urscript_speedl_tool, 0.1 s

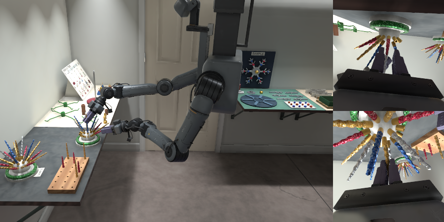R -456 690 1459, -55 70 -47, 66 1 -76, 9. L -344 737 1436, -92 31 22, -25 -6 -97, 23. Base. Camera 1594, 1 39 92, 100 -3 0

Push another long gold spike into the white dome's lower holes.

speedl(in_tool([0.000, 0.000, 0.000, 0.00, 0.00, 0.00]), a=5) # right
rq_move(255) # right
speedl(in_tool([-0.063, 0.134, -0.037, 0.68, 0.10, -0.04]), a=5) # left
rq_move(193) # left
set_base([0.000, 0.000, 0.00])
